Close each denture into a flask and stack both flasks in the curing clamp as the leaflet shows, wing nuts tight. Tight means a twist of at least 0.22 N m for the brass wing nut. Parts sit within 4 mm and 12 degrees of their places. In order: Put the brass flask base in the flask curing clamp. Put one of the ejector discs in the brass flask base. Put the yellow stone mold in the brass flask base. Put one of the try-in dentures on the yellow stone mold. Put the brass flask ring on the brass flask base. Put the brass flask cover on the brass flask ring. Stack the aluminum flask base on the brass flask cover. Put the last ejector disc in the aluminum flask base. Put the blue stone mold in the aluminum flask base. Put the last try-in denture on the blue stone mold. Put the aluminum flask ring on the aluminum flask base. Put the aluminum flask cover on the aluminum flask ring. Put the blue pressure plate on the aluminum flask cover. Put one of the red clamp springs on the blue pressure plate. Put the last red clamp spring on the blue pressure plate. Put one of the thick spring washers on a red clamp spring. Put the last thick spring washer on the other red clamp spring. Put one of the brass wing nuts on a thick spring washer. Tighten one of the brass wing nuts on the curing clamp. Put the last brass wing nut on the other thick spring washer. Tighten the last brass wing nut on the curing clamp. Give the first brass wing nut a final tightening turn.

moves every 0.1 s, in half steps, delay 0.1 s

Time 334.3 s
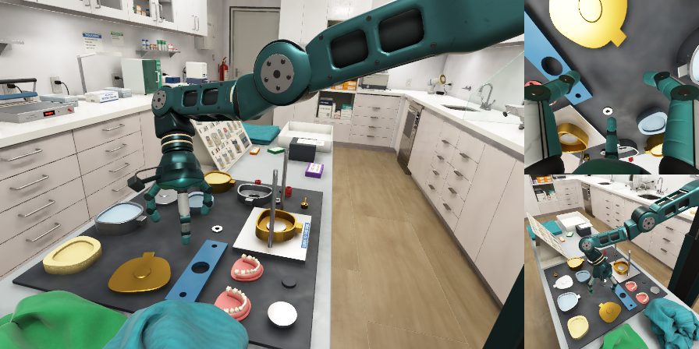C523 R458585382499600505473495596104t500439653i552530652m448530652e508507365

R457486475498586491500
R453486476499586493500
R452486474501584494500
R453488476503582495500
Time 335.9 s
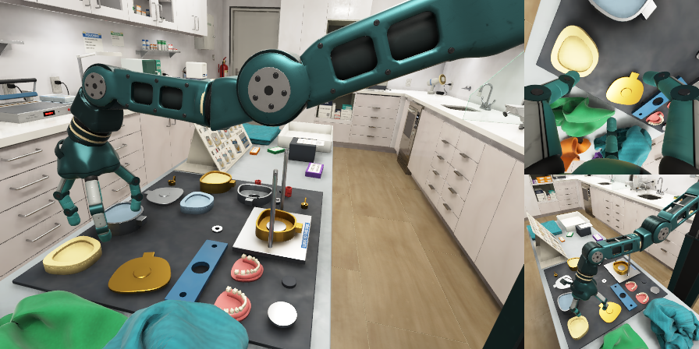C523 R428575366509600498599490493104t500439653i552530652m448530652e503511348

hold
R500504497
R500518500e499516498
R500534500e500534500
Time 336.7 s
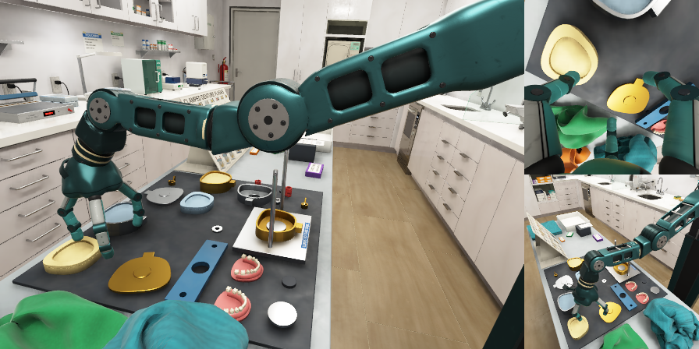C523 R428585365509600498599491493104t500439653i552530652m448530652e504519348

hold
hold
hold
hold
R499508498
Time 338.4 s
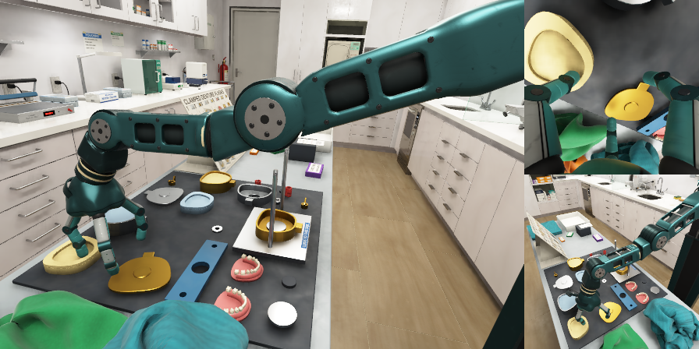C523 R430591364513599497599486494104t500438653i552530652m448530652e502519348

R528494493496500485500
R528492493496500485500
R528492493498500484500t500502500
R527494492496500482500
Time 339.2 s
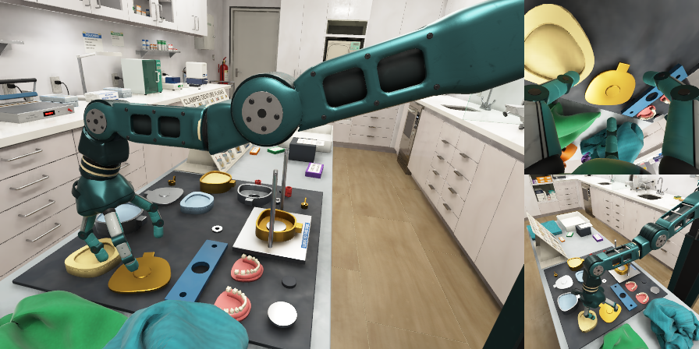C523 R441589361532594492594467495104t500439652i552530652m448530652e501517348

R519496495498500491500t500503500
R512484496498500494500t500503500
R503472498i499499500m501499500
R493476501501500504500t500501500m501500500
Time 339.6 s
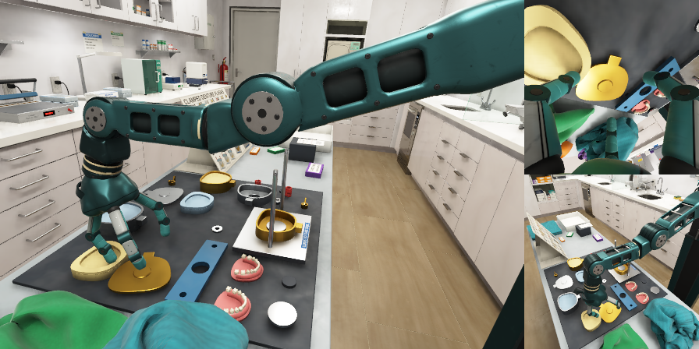C523 R444587360538592491592461495103t500440652i552530652m448530652e502518348

R484488502503500510500t500499500
R470502503504500518500
R457508503506500523500
R448510505507500528500
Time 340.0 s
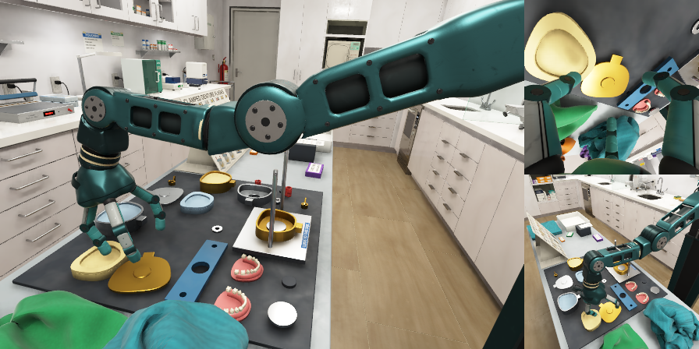C523 R441584361532595492595468495102t500441652i551530652m448530652e503520347

R445508508509500531500
R448504508508500529500
R454502506507500528500
R465498504504500522500
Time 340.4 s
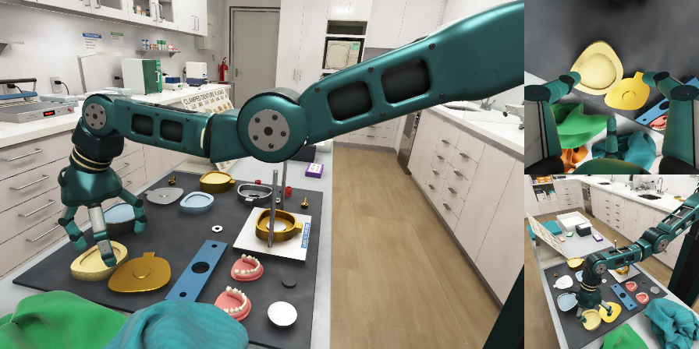C523 R429586362512599497599488494102t500440652i551530652m448530652e504523346

R477500503504500515500
R488500501503500508500
R496500501
hold
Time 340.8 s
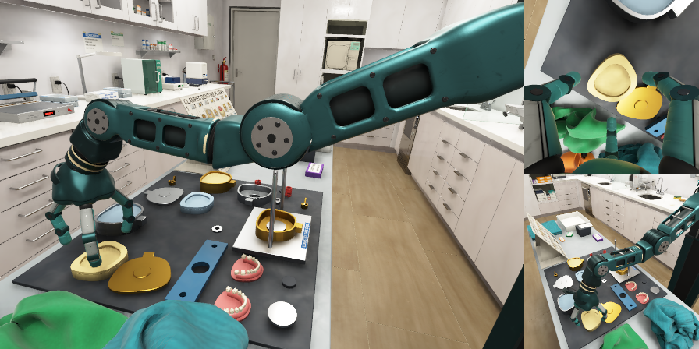C523 R423586363501600500600499494102t500440652i551530652m448530652e505525345

hold
hold
R500510500500504500500t500502500i497498500m503498500
R501520502500508500500t500507500i491495500m510494500
R503530500500510500500t500502500i497498500m503498500
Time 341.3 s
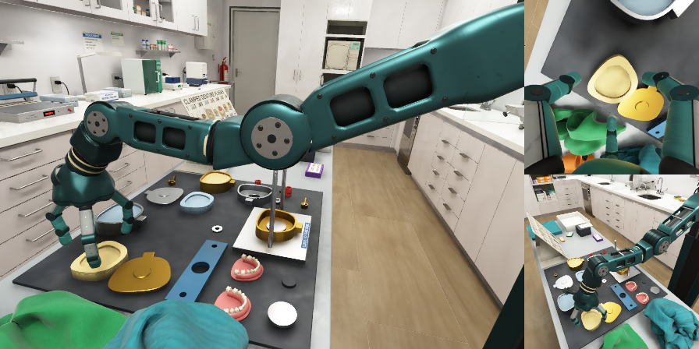C523 R423587363500600500600500492099t500441652i550529652m450529652e504525345

R503534500500508500500i501501500m499501500
R503534500500504500500
R498526501t500501500i497498500m503498500
R500518500t500504500
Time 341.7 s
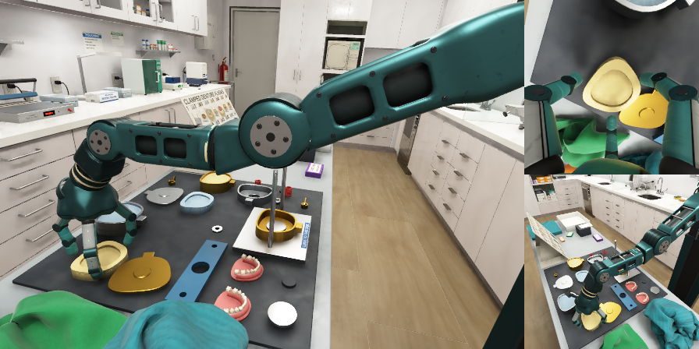C523 R424593363500600500599500487096t500443653i549528652m451528652e504524345

R500510500t500505500
R500506500t500505500i501500500m504497500
Rt500505500m504497500
Rt500505500m504497500
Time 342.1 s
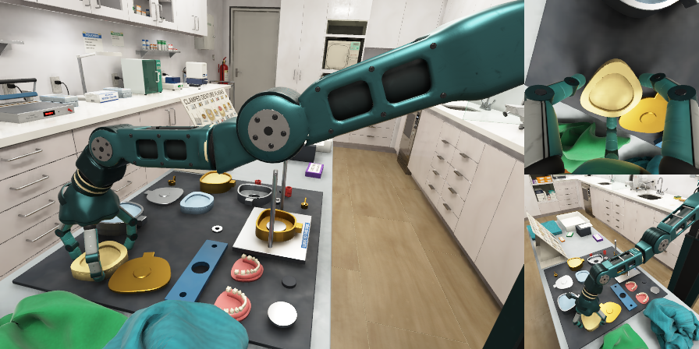C523 R424596363500600500599500487087t500448653i547527652m456525652e503522345

Rt500505500m499500500
R500500500t500505500m499500500
Rt500501500
Rt500512498i483490498m517490497
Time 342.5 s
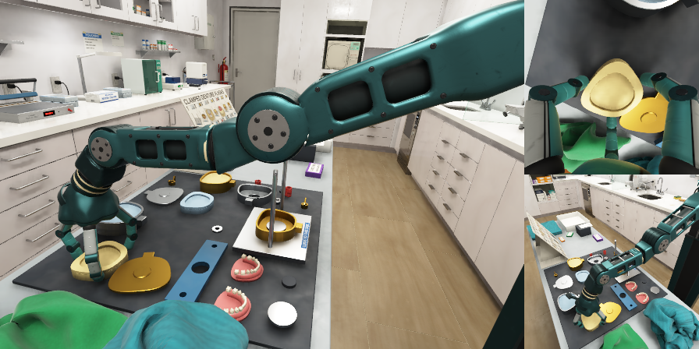C523 R424596363500600500599500487085t500453653i548528652m456525652e503522345

Rt500525493i466481491m533481489
Rt500535488i455474483m544475480
hold
R500498500
R500488500e502494499
R502472499e503480500
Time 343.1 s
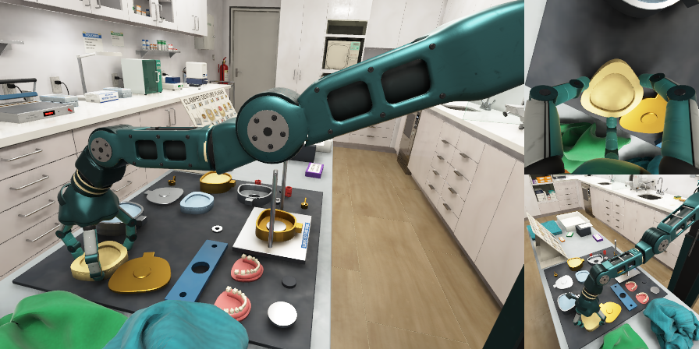C523 R423596363500600500599500487080t500456652i545526652m459524652e503522345

R502456499e503466500
R502444499e504462499
R500444500e504464499
R500454500e502462499
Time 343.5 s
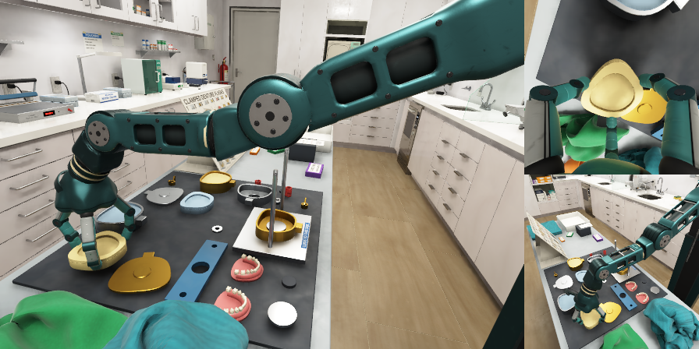C523 R424588363500600500599500487079t500456652i545526652m459524652e504517345

R500460500e500460500
R500462500e500458500
R500468500e498454501
Re496464501
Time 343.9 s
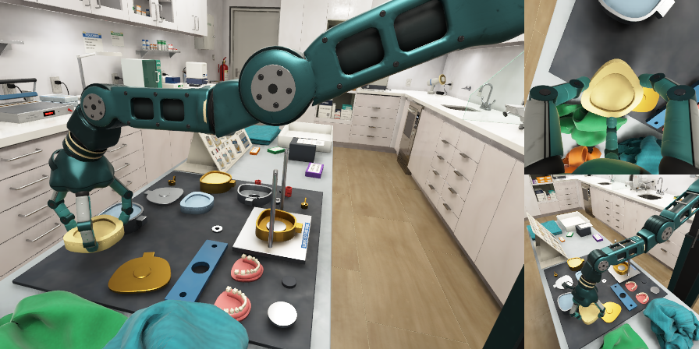C523 R423579363500600500599500487079t500456652i545526652m459524652e504509345

R500494500
hold
R498496501
hold
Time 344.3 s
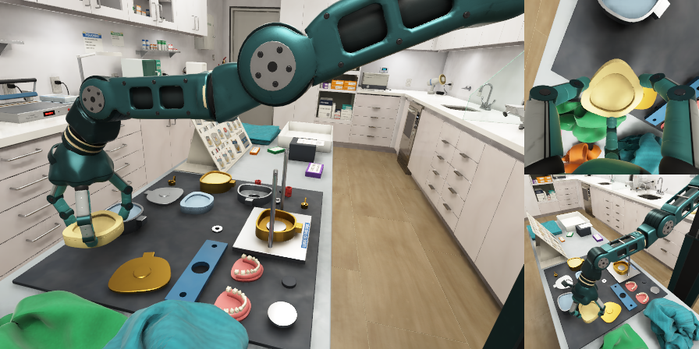C523 R424577363500600500599500487079t500456652i545526652m459524652e503504345

hold
R507494505
R516490510499502498500
R533484520
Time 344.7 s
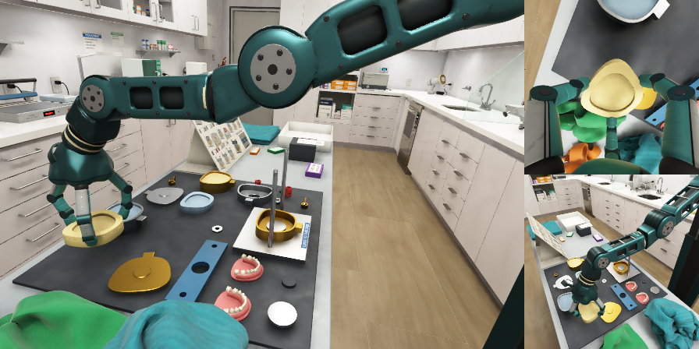C523 R424577364500600500599500487079t500456652i545526652m459524652e504505345

R551476529499502496500
R571470538
R582462543
R591460545500502500500
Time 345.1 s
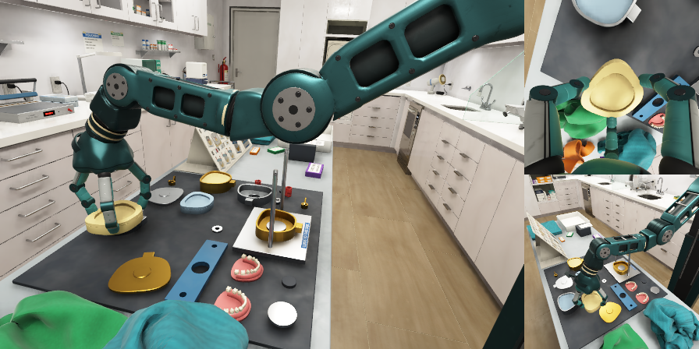C523 R433572369502600500599498486079t500456652i545526652m459524652e513518347

R591460545500504500500
R591460545
R590460544502502499500
R591460545
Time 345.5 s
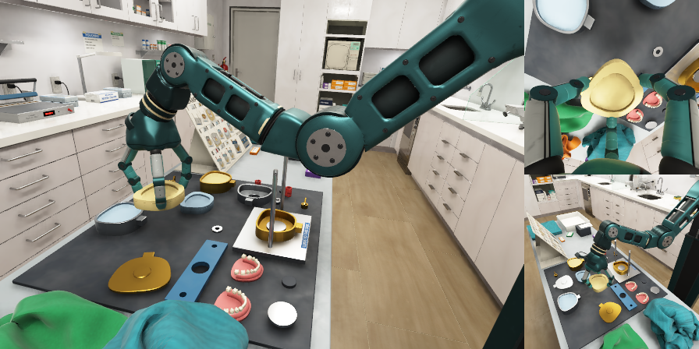C523 R452564379501600500599499484079t500456652i545526652m459524652e526529350

R591462545500502500500
R593462544
R593464541499502498500
R593466541
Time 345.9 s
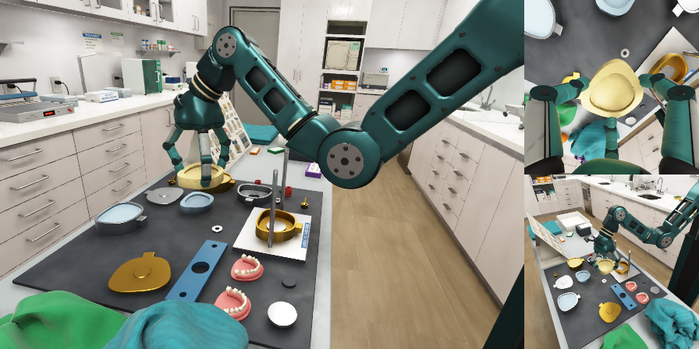C523 R471556388500600501599500483079t500456652i545526652m459524652e535535354

R595468540499502496500
R594474538498504497500
R589482532498504497500
R577494521
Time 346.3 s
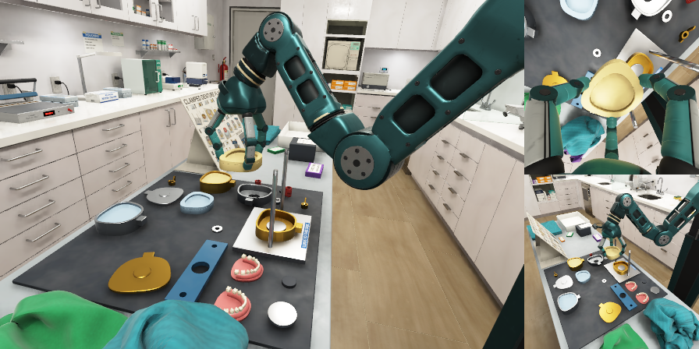C523 R491550396501600500598499481079t500456652i545526652m459524652e543537359

R565504512500502497500
R551518503
R540532496
R529550492500500500500i456476483m543476481
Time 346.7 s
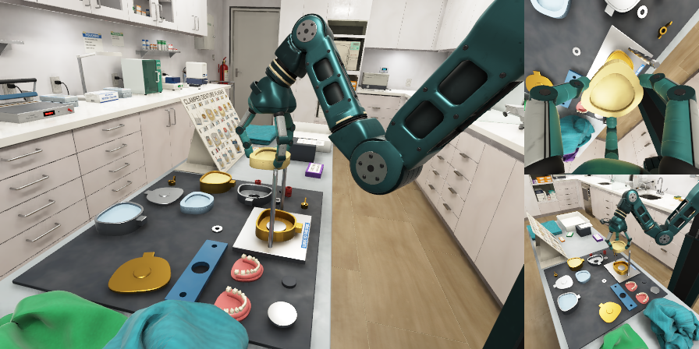C523 R505551399502600500598498479079t500456652i545526652m459524652e551540359

R522568493501498502500
R513586495504492502500i456476483m543477481
R506594498504486502500i456476483m543477481
R502588499503484500500i456476483m543477481
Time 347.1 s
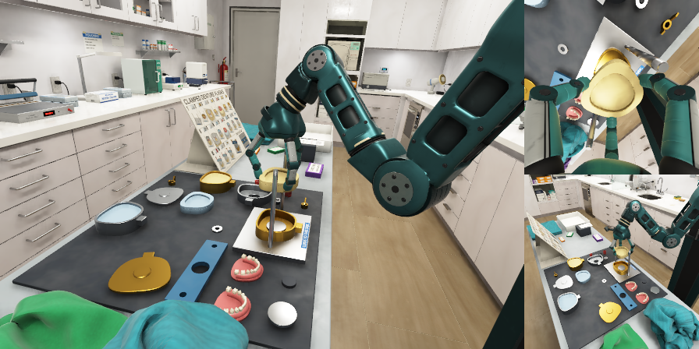C523 R510565398501600501598499482079t500456652i545526652m459524652e559545351

R498574501501484502500i456476483m543477481
R498552501501486502500i456476483m543477481
R500532500501492502500i456476483m543477481
R500512500501496502500i456476483m543477481
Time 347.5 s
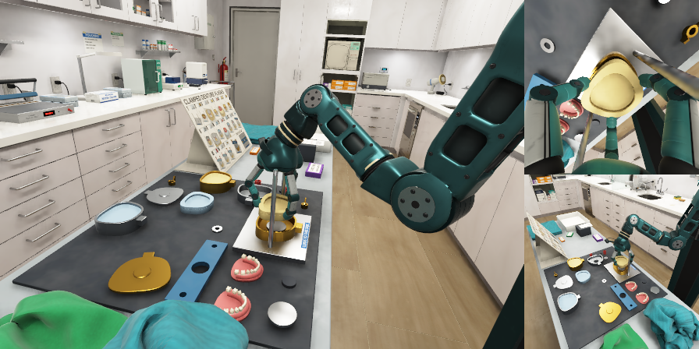C523 R510581398501600502600499493079t500456652i545526652m459524652e564547346

Ri456476483m543477481
R500498500i456476483m543477481
Ri456476483m543477481
Ri456476483m543477481
Ri456476483m544477481
Ri456476483m544477481
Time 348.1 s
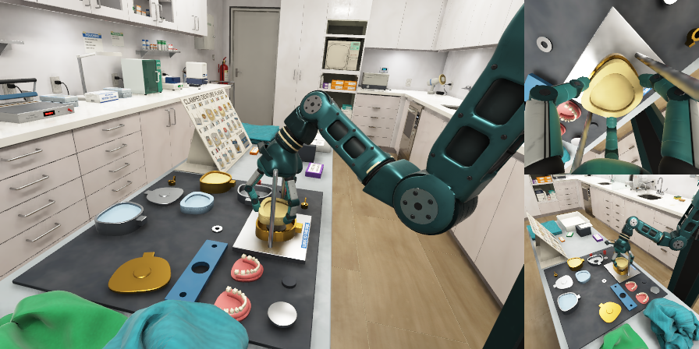C523 R510583398500600502600500495079t500456652i545526652m459524652e564548345

R500502497i456476483m544477481
R501506494498502501500i456476483m544477481
R502508496i456476483m544477481
R502508499i456476483m544477481
R500510500i456476483m544477481
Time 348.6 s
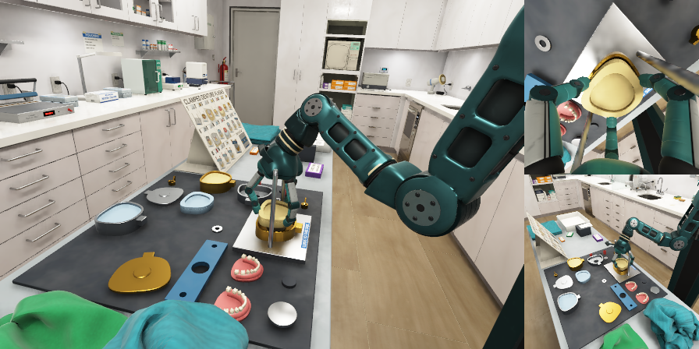C523 R510584397500600501600501494079t500456652i545526652m459524652e565548344

R500510500i456476483m544477481
R500508500i456476483m544477481
R500508500i456476483m544477481
R500508500i456476483m544477481
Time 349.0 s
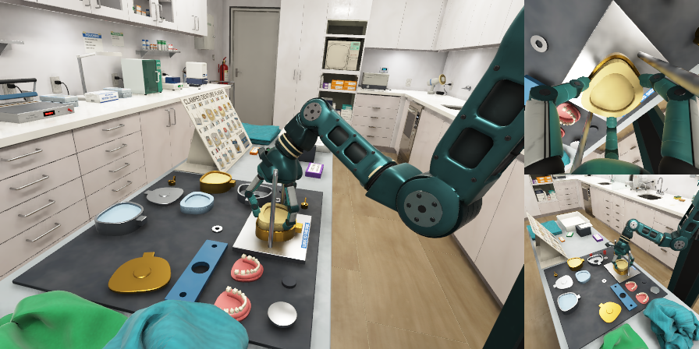C523 R510586397500600501600501494079t500456652i545526652m459524652e565548344

R500508500i456476483m544477481
R500510500i456476483m544477481
R500512500i456477483m544477481
R500498500i456477483m544477481
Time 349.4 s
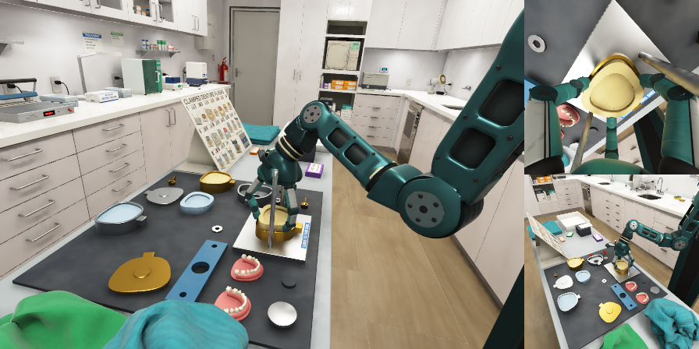C523 R510588397499600501600501494079t500456652i545526652m459524652e565548344

Ri456477483m543477481
Ri456476483m543478481
R500500500i456477483m544478481
Ri456477483m544478481
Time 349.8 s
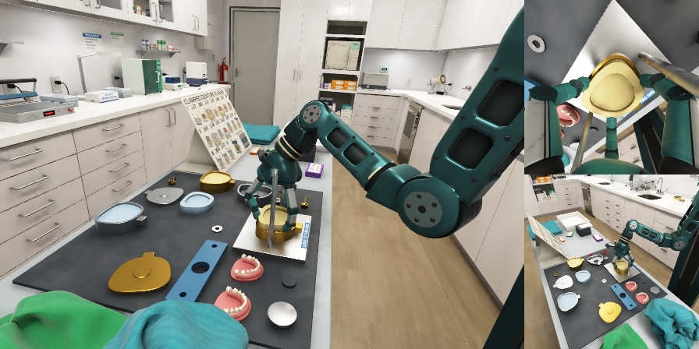C523 R510588397500600501600500494079t500456652i545526652m459524652e565548344

Ri456477483m544478481
Rt500528492i461480488m538480486
Rt500512498i483491498m517491497
Rt500499500i500500501m500500501
Rt500499500i501500500m499500500
Rt500499500i501501500m499501500
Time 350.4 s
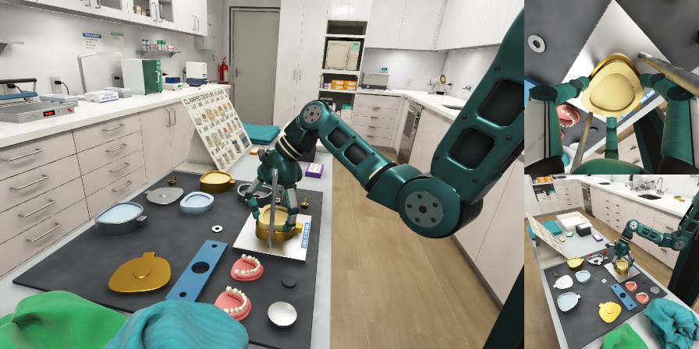C523 R510587397500600501600500494082t500455652i546527652m458524652e565548344

R499500498t500499500i501501500m499501500
Rt500495500i503502500m497502500
Rt500489500i507504500m493504500
hold
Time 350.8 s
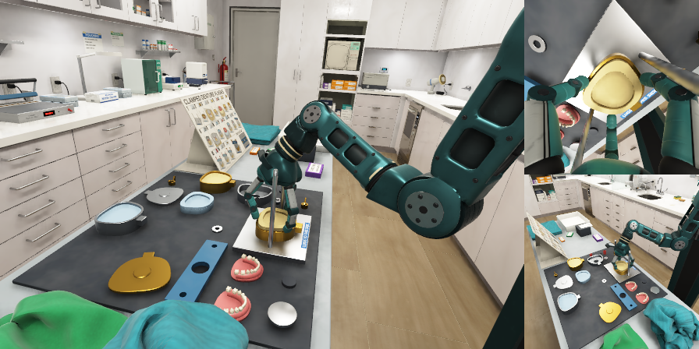C523 R510588397499600502600501494086t500452652i549528653m456526652e565548343

Ri503502500
Ri499500500
Ri497498500
hold
hold
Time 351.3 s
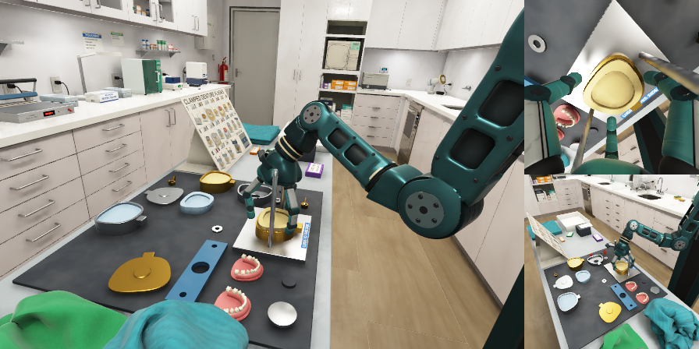C523 R510588397499600502600501494100t500443652i552530653m450529652e565548343

R500496500
R500486500e498486501
R500472500e498470501
R500466500e500462500
R500474500e500470500
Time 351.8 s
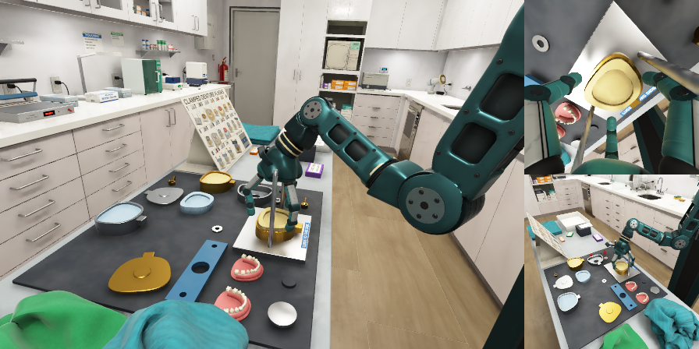C523 R510585397500600502600501494100t500443652i551529653m450529652e565545344

R500488500
hold
hold
hold
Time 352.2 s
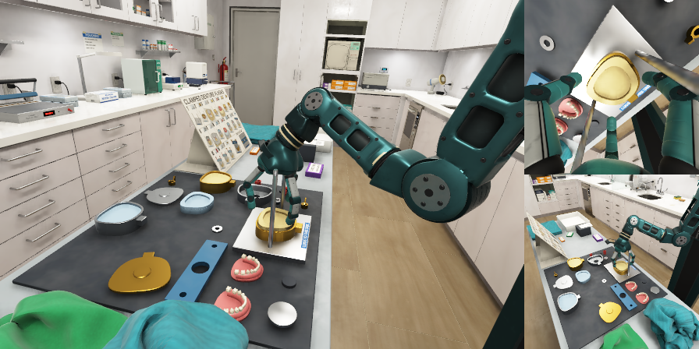C523 R510581397500600501600501494100t500443652i551529653m450529652e565541343

R500498500
R502490499500504500500
R502482496498510501500t500502500i498499500m503498500
R506470488500516503500t500507500i493496500m508496500
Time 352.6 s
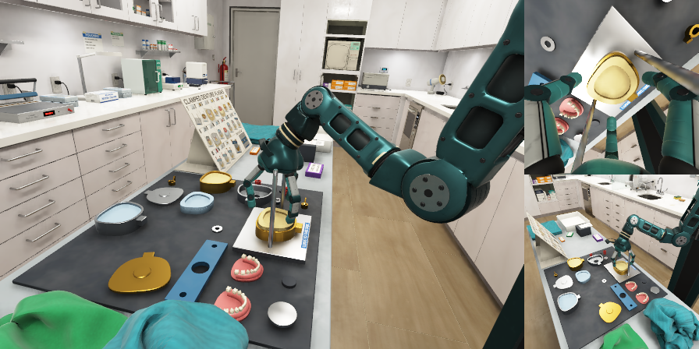C523 R510580397499600501600501492100t500443652i551529653m450529652e565542343

R508458478498522504500t500511500i490494500m511494500
R508450465498524504500t500511500i490494500m511494500
R508450455498522504500t500511500i490494500m509495500
R505458445500518503500t500504500i494497499m506497499
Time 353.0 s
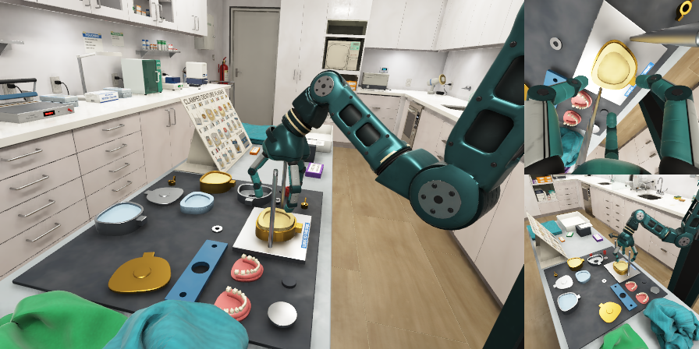C523 R512571392496600501597504477076t500454652i541524653m460523652e567542340

R500470442501512502500t500515497i481489495m519489495
R493482439504508499500t500502500i497498500m502499500
R487494441503506498500t500510499i488493498m511494498
R482508441503502498500t500495502i506504503m492504503
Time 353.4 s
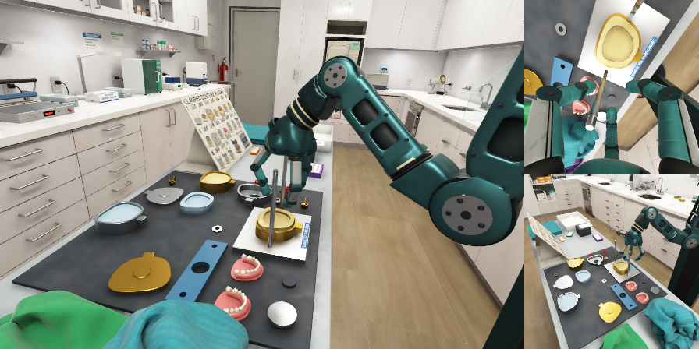C523 R511565379496600503595505468052t500464651i530517651m471517651e570543334

R476520443i505503501
R468534446499498498500
R465544452497498500500m497502500
R461552460496496501500
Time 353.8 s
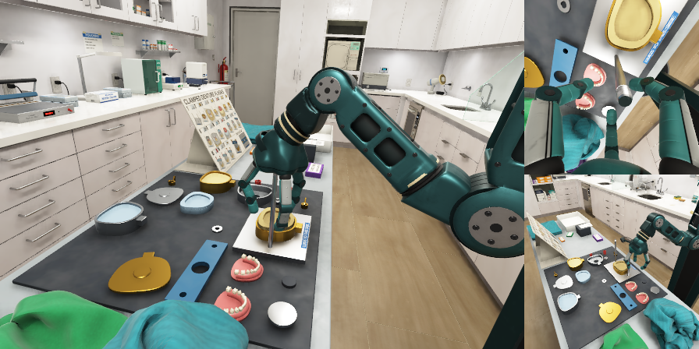C523 R506571368497600504595504468062t500460653i534520652m466520653e574544329

R461556470494496502500
R463554486496496501500
R469548499499496498500
R478536504499496496500
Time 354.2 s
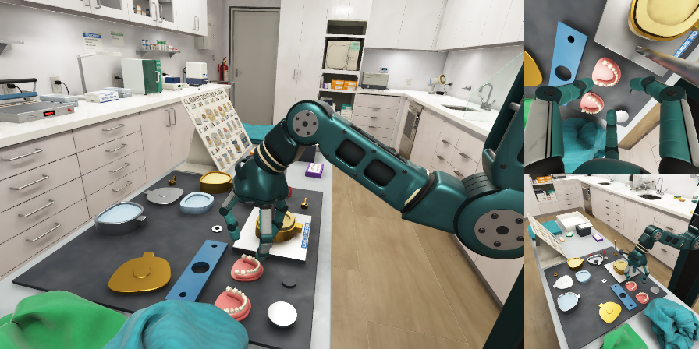C523 R498582362498600501596502471063t500460653i535520652m465520652e573544329

R489526506
R495512504499498498500
hold
hold
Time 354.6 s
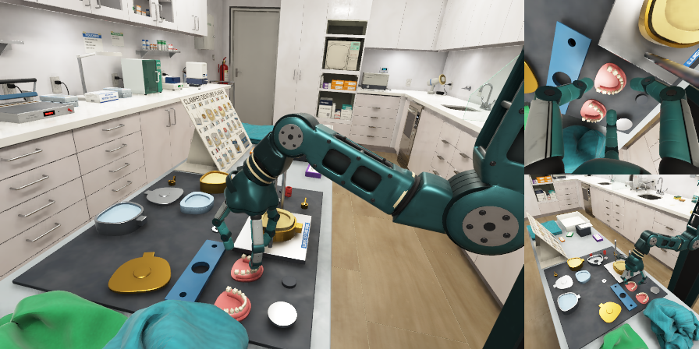C523 R496586363500600500596500473063t500460653i535520652m465520652e571544330

hold
R500500500
hold
R500502500
R500510500
R502520499
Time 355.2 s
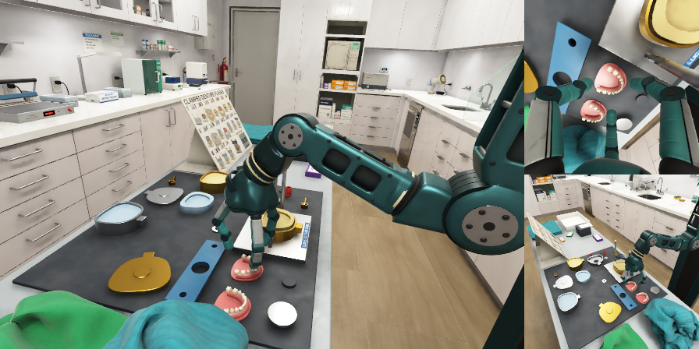C523 R496587363500600500596500473063t500460653i535520652m465520652e571544330

R500530497
R500534497
R500532500
R500526500t500503500i498499500m502499500
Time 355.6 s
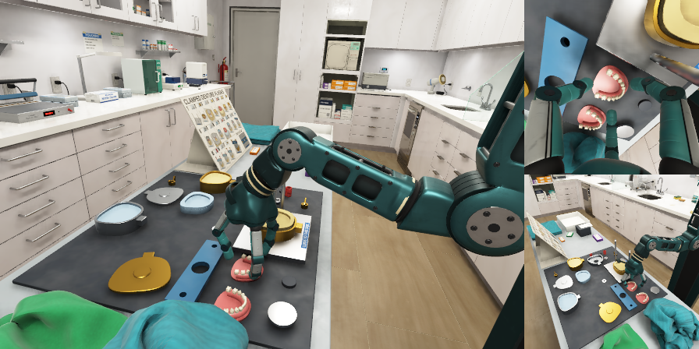C523 R496593363500600500596500473063t500460653i535520652m465520652e572544330

R500518500t500505500i496498500m504498500
R502512499t500505500
Rt500505500i496498500m504498500
Rt500505500i496498500m504498500
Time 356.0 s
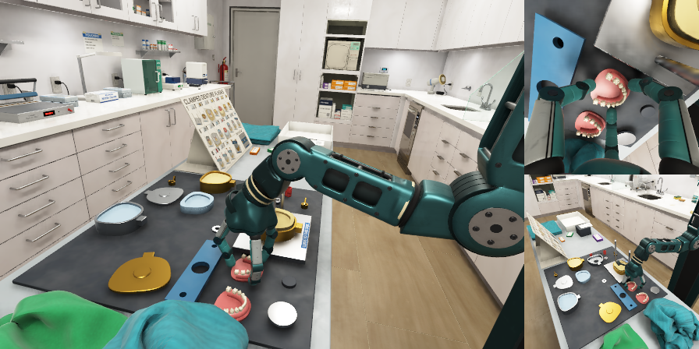C523 R496596363500600500596500473055t500465653i532518652m468518652e572544330

R500500500t500505500i496498500m504498500
Rt500505500i496498500m504498500
Rt500505500i496498500m504498500
Rt500500499i501500500m504498500
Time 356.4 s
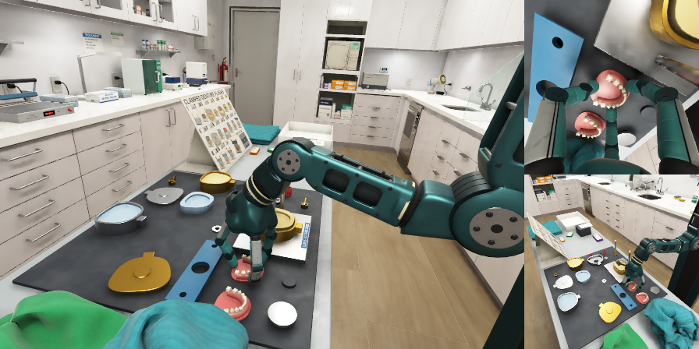C523 R496596363500600500596500473046t500470653i528516652m473516652e572544330

Rt500499499m501499500
Rt500514495i485491494m515491494
Rt500526489i470482484m529483484
Rt500529486i465480478m534481478
Rt500528486i466480479
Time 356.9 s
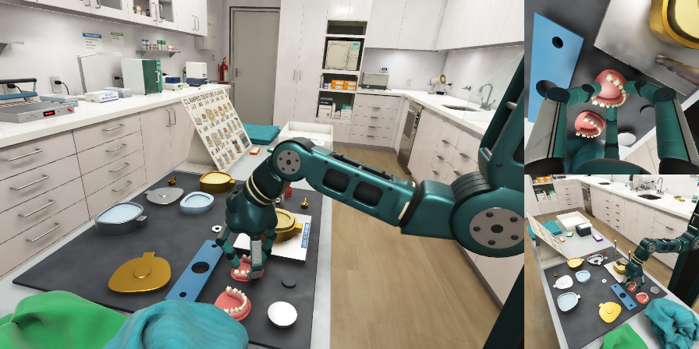C523 R496596363500600500596500473038t500474651i525515651m477513651e572544330

Rt500528485i466480478
R500498500t500529485i465480477m533481478
R502486499503502500500t500530484i464479476m533481477
R506472495507500499500m534480476
R518450494510496500500
R531434494509490498500
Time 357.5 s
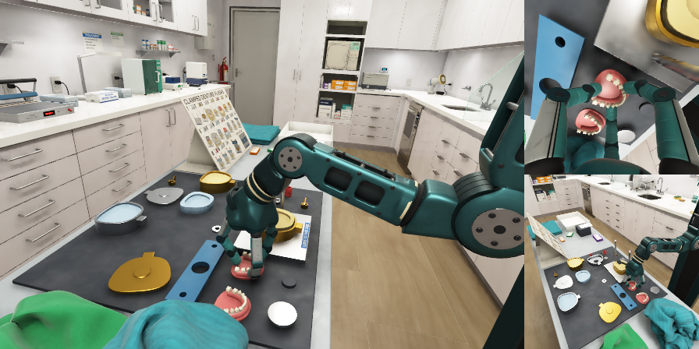C523 R496594363500600502596501473037t500474651i525514651m477513651e573544329

R544430501508482497500
R553434509505476496500t500530483i464478475
R558446516500476497500
R562458520496480498500
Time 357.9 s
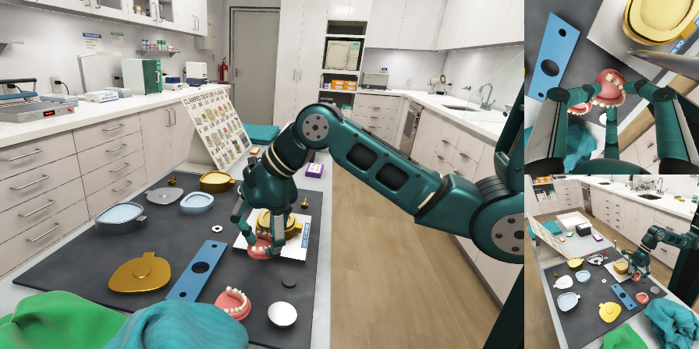C523 R505580363500600508599501484037t500474651i525514651m477513651e578544327

R571470528494488502500
R576480535494494505500
R571488538494498505500
R558494541495502504500
